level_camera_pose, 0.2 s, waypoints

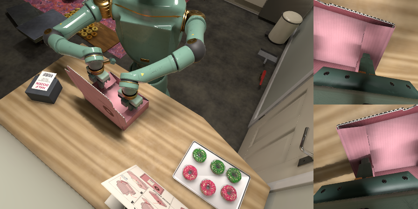R -221 812 598, 0 100 0, 78 0 -62, 0. L -60 812 471, -1 100 0, 79 0 -61, 0. Base. Camera 873, 7 85 52, 100 -8 0
R445703400500600500578500438000 L485703368499600500579500439000 B500500500

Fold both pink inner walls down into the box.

R445707400499600502579502439000 L485707368500600500579500439000
